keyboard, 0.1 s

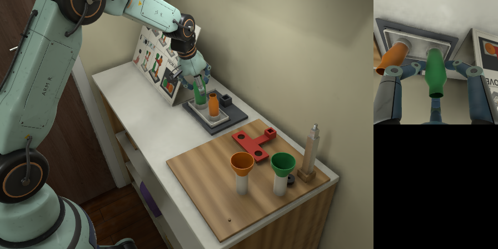R -25 614 920, 16 97 20, -24 -16 96, 45, tips 0 -32 146, 26 15 146, -26 15 146. Base. Camera 714, -7 65 76, 99 11 0

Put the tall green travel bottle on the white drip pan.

> z4
